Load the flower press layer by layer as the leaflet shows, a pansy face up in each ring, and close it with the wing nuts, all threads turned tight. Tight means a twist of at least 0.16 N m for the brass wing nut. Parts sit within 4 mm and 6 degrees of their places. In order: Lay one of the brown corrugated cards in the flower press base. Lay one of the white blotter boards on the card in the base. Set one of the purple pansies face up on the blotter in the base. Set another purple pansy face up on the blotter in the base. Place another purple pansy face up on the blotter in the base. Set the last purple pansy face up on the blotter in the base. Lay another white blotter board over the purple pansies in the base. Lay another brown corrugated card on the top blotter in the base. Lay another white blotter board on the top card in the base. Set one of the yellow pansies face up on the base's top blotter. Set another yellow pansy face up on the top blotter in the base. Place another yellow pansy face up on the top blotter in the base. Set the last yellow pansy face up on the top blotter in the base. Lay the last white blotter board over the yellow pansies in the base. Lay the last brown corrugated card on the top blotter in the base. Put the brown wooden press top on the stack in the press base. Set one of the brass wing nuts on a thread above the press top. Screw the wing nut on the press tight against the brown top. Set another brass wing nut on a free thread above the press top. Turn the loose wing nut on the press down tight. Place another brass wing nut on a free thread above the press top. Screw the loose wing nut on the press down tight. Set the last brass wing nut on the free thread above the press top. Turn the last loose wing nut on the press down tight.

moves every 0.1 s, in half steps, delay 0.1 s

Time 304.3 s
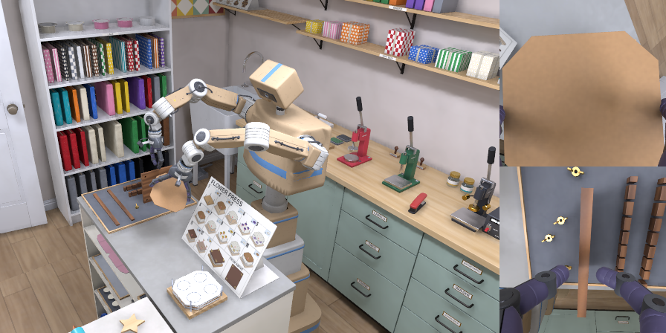C528 R403739701501600500441501581026t500479646i500521646e447659737 L429733629457589516410456498126t500581642i500417642e516656609

L482518406475516518500e502538466
L490520407475516515500e505538466
L499522408473516510500e506536467
L514522411473518505500e508532469
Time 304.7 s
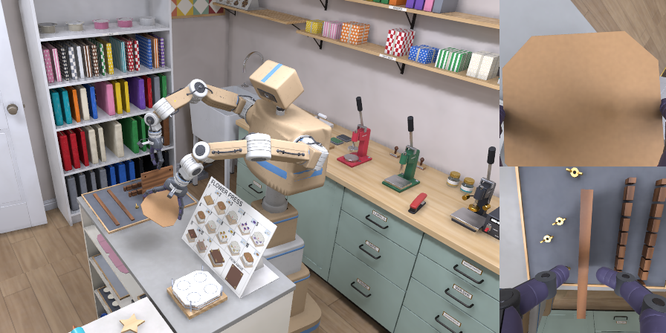C528 R403739700500600500441500581026t500479646i500521646e447659736 L425738609448585507417448517126t500581642i500417642e517663601

L526524412475518501500e511528469
L535526414476518496500e509526473
L541526417476518491500e509524479
L546526420477518489500e511520480
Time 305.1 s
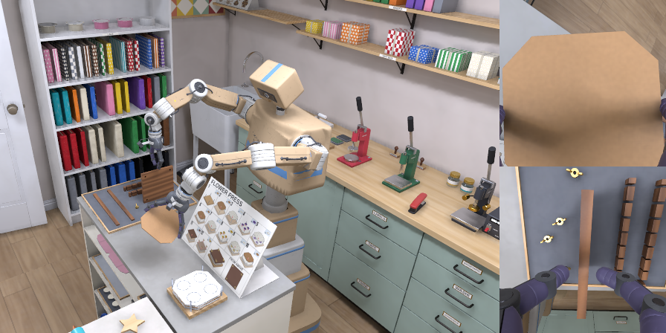C528 R403739700500600500441500581026t500479646i500521646e447659736 L430744589449586499420453537126t500581642i500417642e520668594

L549524423477518489500e511518480
L553526421479518488500e512524479
L555526425480518486500e511520483
L557526429480518486500e510520484
